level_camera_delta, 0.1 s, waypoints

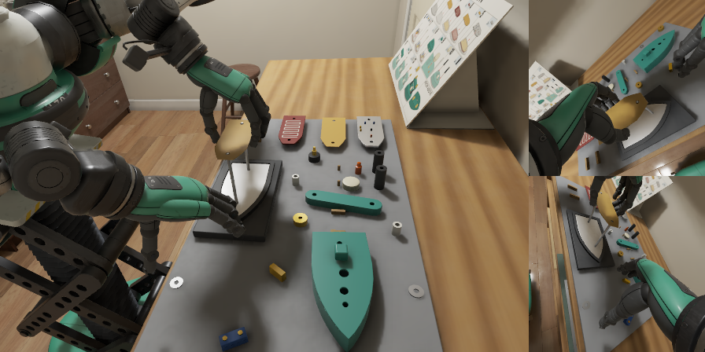R -132 347 325, 0 100 0, 80 0 61, 96, tips 15 -12 123, 21 106 124, 4 106 125, -13 107 122, -28 104 102. L -76 303 520, 0 100 1, -97 0 23, 53, tips 15 -11 125, 21 -80 126, 4 -80 125, -13 -78 122, -28 -77 110. Base. Camera 442, -5 60 80, 100 9 0

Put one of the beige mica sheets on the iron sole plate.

R500499500t500500500 L500525500500499499497t500497500i500501500m500501500r500502500l500500500 B501499500
